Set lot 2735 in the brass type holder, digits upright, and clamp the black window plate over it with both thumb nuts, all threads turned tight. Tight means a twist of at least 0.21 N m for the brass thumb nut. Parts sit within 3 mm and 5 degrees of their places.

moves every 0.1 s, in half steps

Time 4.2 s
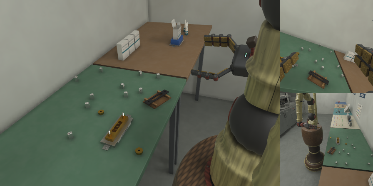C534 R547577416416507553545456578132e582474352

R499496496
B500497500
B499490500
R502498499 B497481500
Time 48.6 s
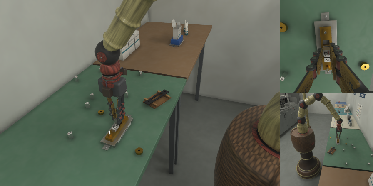C534 R470635409498600501591502459018e538489379

R502510499
R502510499501500502500
R504508499
R504506501
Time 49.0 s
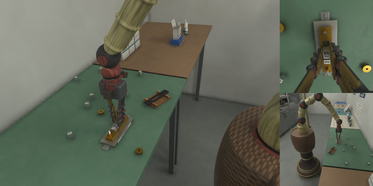C534 R470638409497600501591503459018e537491380

R504508501
R503510501499500498500
R502508499
R502504499499500498500
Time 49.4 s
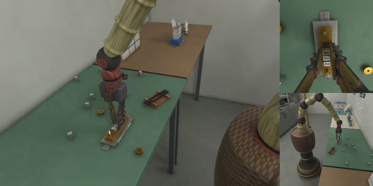C534 R470640409499600501591502459018e535492381

R502500499
hold
hold
R503498501500500500510
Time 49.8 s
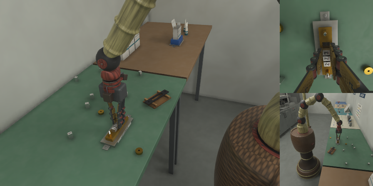C534 R470641409499600501591501459018e535493381

hold
hold
hold
R504498499
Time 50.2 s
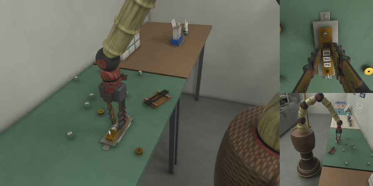C534 R469641409499600501591501459028e534493381

hold
R504484501501502504508
R504462505502502508500
R507440521506504513500
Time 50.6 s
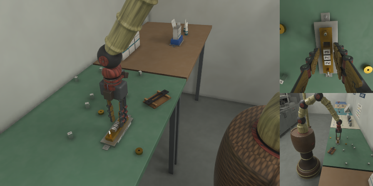C534 R470637410496600502591505458036e537490380

R509426543508508520500
R516438572512514526500
R522464602515518527500
R528490623517522526500
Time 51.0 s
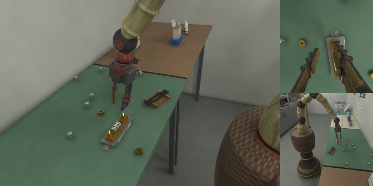C534 R473627426479597512583524450036e549483381

R527498640517524526500
R531498645517526522500
R533498647516526516500
R535496646511524509500
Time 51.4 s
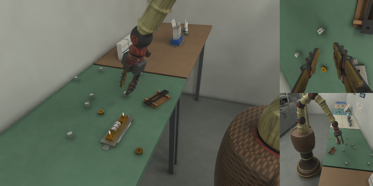C534 R479627455469591526569540440036e554485390

R533496647506522505500
R534498649499522498500
R535500646493520492500
R535498646488520487500
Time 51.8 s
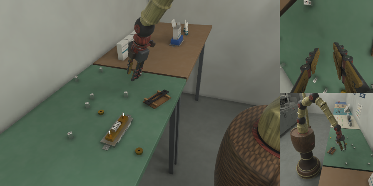C534 R485627485475593527561537430036e554491404

R535498644482518483500
R533498638478518482500
R531498631478516482500
R528508611478512482500
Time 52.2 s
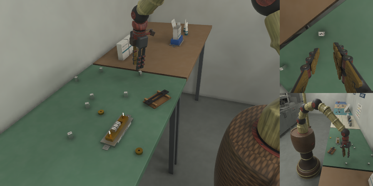C534 R492627513490599514555517418036e551505424

R522524583478508482500
R514536552479506486500
R508536525487502492500
R504524507494500495500
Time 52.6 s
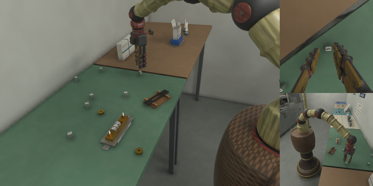C534 R494635523500600500554500416036e547525438

R501508497499500498500
hold
hold
hold
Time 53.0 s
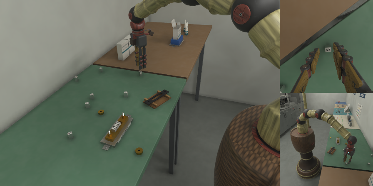C534 R494635523500600500553500415036e546527439

hold
hold
R501496496
hold
hold
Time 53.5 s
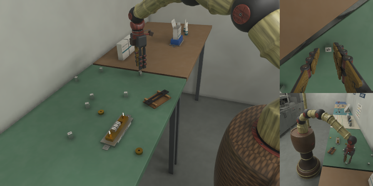C534 R494635523500600500553500415036e546527439

R501496496
hold
R501498496500500500494
R501510491
R500524487
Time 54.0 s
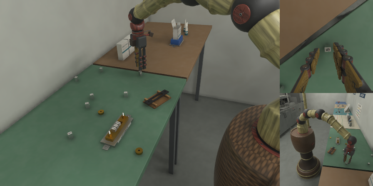C534 R494637522500600500553500415035e546527439

R500530487
R500528494500500500491
R501520496
R501514497
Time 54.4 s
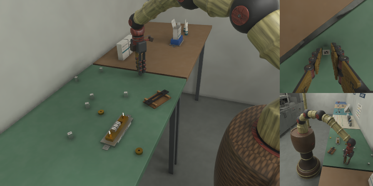C534 R494643521500600500553500415024e545530439

hold
hold
R501496497501500502491
hold
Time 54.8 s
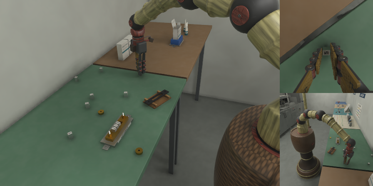C534 R494643521500600500553500415021e545530439

hold
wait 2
R501496497500500500496
hold
hold
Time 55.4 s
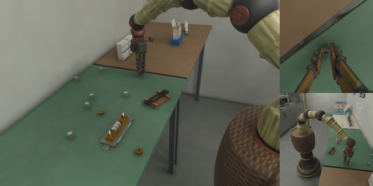C534 R494644521500600500553500415018e545530440

hold
hold
R503494497
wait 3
R500474494
